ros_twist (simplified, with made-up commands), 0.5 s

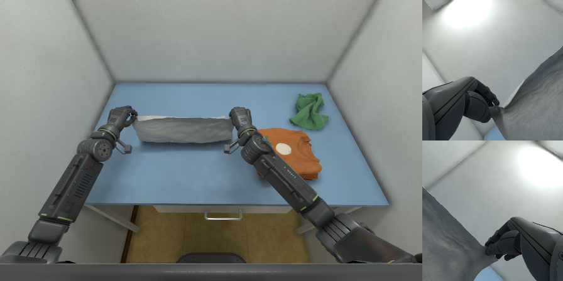R 609 -79 976, 69 15 -71, 69 15 71, 0, tips 11 34 106, 18 44 106, 2 42 106, -11 38 102, -23 40 91. L 608 291 976, 69 -14 -71, -69 14 -71, 0, tips 13 -35 103, 18 -47 105, 4 -47 104, -11 -42 102, -23 -44 92. Base. Head 0 54. Camera 126 1 1499, 58 0 -82, 0 -100 0

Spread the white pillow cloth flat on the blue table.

right_twist: {linear: {x: -0.077, y: 0.000, z: -0.061}, angular: {x: 0.00, y: 0.00, z: 0.00}}
right_gripper: {position: 0.000}
right_thumb: {thumb_x: 0.000, thumb_y: 0.000, thumb_z: 0.000}
right_index: {index_x: 0.000, index_y: 0.000, index_z: 0.000}
right_middle: {middle_x: 0.000, middle_y: 0.000, middle_z: 0.000}
right_ring: {ring_x: 0.000, ring_y: 0.000, ring_z: 0.000}
right_little: {little_x: 0.000, little_y: 0.000, little_z: 0.000}
left_twist: {linear: {x: -0.077, y: 0.000, z: -0.062}, angular: {x: 0.00, y: 0.00, z: 0.00}}
left_gripper: {position: 0.000}
left_thumb: {thumb_x: 0.000, thumb_y: 0.000, thumb_z: 0.000}
left_index: {index_x: 0.000, index_y: 0.000, index_z: 0.000}
left_middle: {middle_x: 0.000, middle_y: 0.000, middle_z: 0.000}
left_ring: {ring_x: 0.000, ring_y: 0.000, ring_z: 0.000}
left_little: {little_x: 0.000, little_y: 0.000, little_z: 0.000}
cmd_vel: {linear: {x: 0.000, y: 0.000}, angular: {z: 0.000}}
head: {pan: 0.00, tilt: 0.00}
